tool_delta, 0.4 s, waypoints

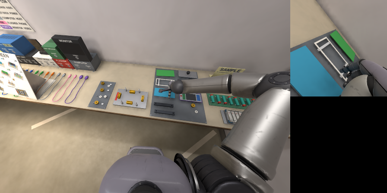R 169 555 395, 0 100 2, 15 -2 99, 61, tips 13 -11 103, 13 89 104, 5 36 62, -8 34 55. Base. Head 2 58. Camera 598, 0 85 53, 100 0 0

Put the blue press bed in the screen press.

R499500523500500501501t500500500i500500500m500500500r500500500
